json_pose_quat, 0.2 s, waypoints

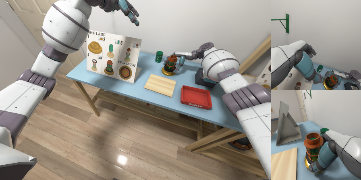R 921 -62 46, -42 46 -78, 68 73 6, 83, tips 21 6 153, 34 109 154, 9 109 154. L 846 205 375, 24 -73 -64, -95 -31 0, 95, tips 21 0 153, 29 -115 155, 6 -115 155. Base. Camera 214 22 569, 60 18 -78, 28 -96 0
{"right": {"position": [0.921, -0.062, 0.046], "rotation": [0.294, -0.334, -0.884, -0.147], "gripper": 0.083, "thumb": [0.021, 0.006, 0.153], "index": [0.034, 0.109, 0.154], "middle": [0.009, 0.109, 0.154]}, "left": {"position": [0.846, 0.205, 0.375], "rotation": [0.249, 0.733, -0.532, 0.343], "gripper": 0.095, "thumb": [0.021, 0.000, 0.153], "index": [0.029, -0.115, 0.155], "middle": [0.006, -0.115, 0.155]}, "base": [0.000, 0.000, 0.000]}

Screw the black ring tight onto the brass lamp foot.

{"right": {"position": [0.920, -0.062, 0.043], "rotation": [0.281, -0.418, -0.847, -0.172], "gripper": 0.066, "thumb": [0.024, 0.045, 0.149], "index": [0.033, 0.090, 0.154], "middle": [0.008, 0.091, 0.152]}, "left": {"position": [0.846, 0.204, 0.376], "thumb": [0.022, -0.001, 0.154], "index": [0.030, -0.115, 0.155], "middle": [0.006, -0.114, 0.155]}}
